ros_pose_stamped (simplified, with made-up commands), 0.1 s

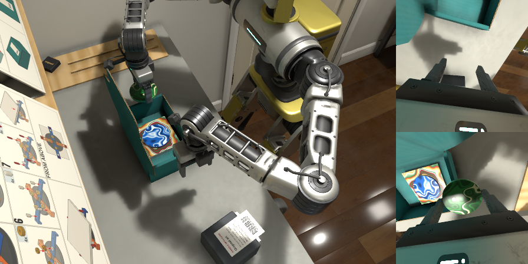R 415 -137 125, -1 0 -100, 5 -100 0, 88. L 388 207 152, 1 0 -100, -100 -5 -1, 70. Base. Camera 606 642 1037, -26 -50 -83, -90 43 2
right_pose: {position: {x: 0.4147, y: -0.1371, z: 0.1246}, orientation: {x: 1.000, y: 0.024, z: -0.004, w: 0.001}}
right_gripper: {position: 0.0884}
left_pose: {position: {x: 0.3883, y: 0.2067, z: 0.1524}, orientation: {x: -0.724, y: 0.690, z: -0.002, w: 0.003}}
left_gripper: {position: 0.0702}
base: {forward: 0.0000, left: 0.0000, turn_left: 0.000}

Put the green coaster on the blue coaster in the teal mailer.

right_pose: {position: {x: 0.4202, y: -0.0793, z: 0.1196}, orientation: {x: 1.000, y: 0.023, z: 0.000, w: 0.000}}
right_gripper: {position: 0.0804}
left_pose: {position: {x: 0.3880, y: 0.2068, z: 0.1515}, orientation: {x: -0.724, y: 0.690, z: -0.002, w: 0.002}}
